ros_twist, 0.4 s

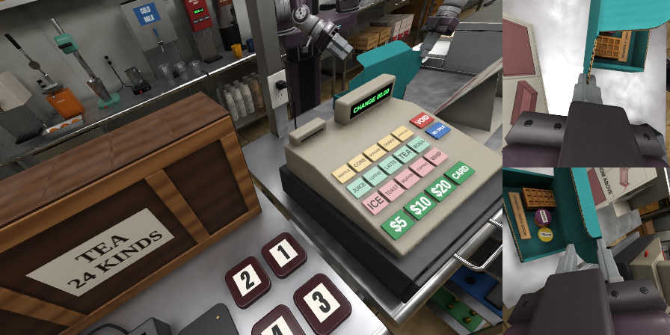R 536 -132 274, 57 53 -63, 74 0 67, 33. L 594 173 192, 6 -50 -86, -100 -6 -4, 2. Base. Camera 1324 -667 579, -75 5 -66, 26 94 -22

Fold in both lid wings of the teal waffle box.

right_twist: {linear: {x: 0.096, y: -0.102, z: -0.056}, angular: {x: -0.01, y: 1.06, z: 0.04}}
right_gripper: {position: 0.030}
left_twist: {linear: {x: 0.001, y: -0.001, z: 0.000}, angular: {x: 0.00, y: 0.00, z: 0.00}}
left_gripper: {position: 0.003}
cmd_vel: {linear: {x: 0.000, y: 0.000}, angular: {z: 0.000}}
